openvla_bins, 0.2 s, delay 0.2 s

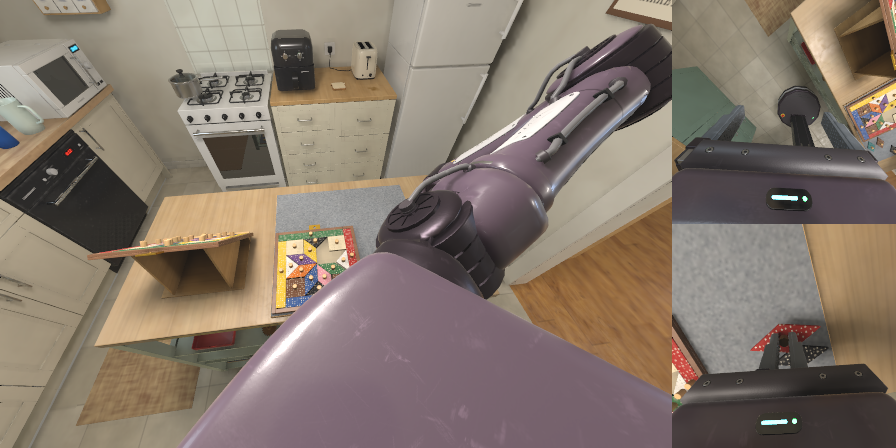R 256 36 788, 2 47 88, 99 10 -7, 13. L -505 175 202, 0 61 79, 55 -66 51, 110. Base. Head -57 52. Camera 719, 0 -61 -79

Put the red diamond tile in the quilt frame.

87 133 120 128 120 117 18 127 128 129 128 128 128 255 128 128 128 128 128
